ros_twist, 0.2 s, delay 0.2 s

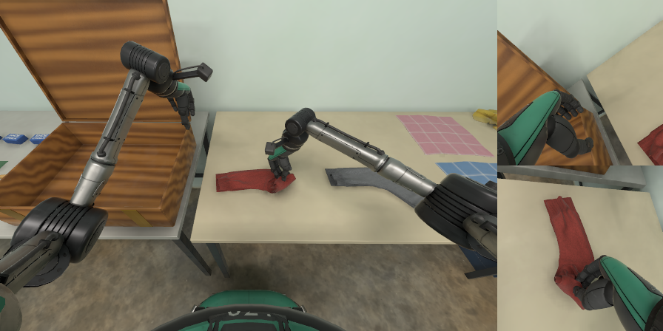R 486 -119 835, -36 -31 -88, 66 58 -48, 0, tips 18 45 122, 21 61 126, 4 56 126, -13 50 122, -27 53 109. L 584 182 1005, 0 1 -100, -100 -6 0, 51, tips 15 -14 124, 21 -79 125, 4 -80 125, -12 -80 121, -27 -82 109. Base. Head 0 45. Camera 116 0 1337, 65 0 -76, 0 -100 0

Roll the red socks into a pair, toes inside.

right_twist: {linear: {x: 0.000, y: 0.000, z: 0.000}, angular: {x: 0.00, y: 0.00, z: 0.00}}
right_gripper: {position: 0.000}
right_thumb: {thumb_x: 0.000, thumb_y: 0.000, thumb_z: 0.000}
right_index: {index_x: 0.000, index_y: 0.000, index_z: 0.000}
right_middle: {middle_x: 0.000, middle_y: 0.000, middle_z: 0.000}
right_ring: {ring_x: 0.000, ring_y: 0.000, ring_z: 0.000}
right_little: {little_x: 0.000, little_y: 0.000, little_z: 0.000}
left_twist: {linear: {x: 0.000, y: 0.000, z: 0.000}, angular: {x: 0.00, y: 0.00, z: 0.00}}
left_gripper: {position: 0.051}
left_thumb: {thumb_x: 0.000, thumb_y: 0.000, thumb_z: 0.000}
left_index: {index_x: 0.000, index_y: 0.000, index_z: 0.000}
left_middle: {middle_x: 0.000, middle_y: 0.000, middle_z: 0.000}
left_ring: {ring_x: 0.000, ring_y: 0.000, ring_z: 0.000}
left_little: {little_x: 0.000, little_y: 0.000, little_z: 0.000}
cmd_vel: {linear: {x: 0.000, y: 0.000}, angular: {z: 0.00}}
head: {pan: 0.00, tilt: 0.00}
